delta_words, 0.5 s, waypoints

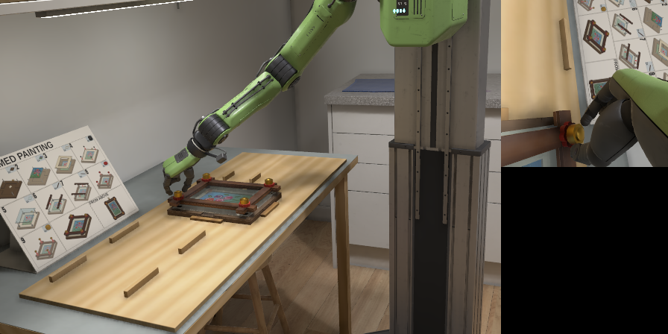R -255 565 1617, -17 89 42, -93 0 -37, 16, tips 13 25 124, 15 67 126, 6 45 62, -10 43 56. Base. Camera 648, -2 30 95, 100 7 0

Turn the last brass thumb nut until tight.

R right 2 down 3 away 1 tipaway 11 ccw 53 tipleft 12 open 1t501499500i500500500m500498508r500497509 B500500500
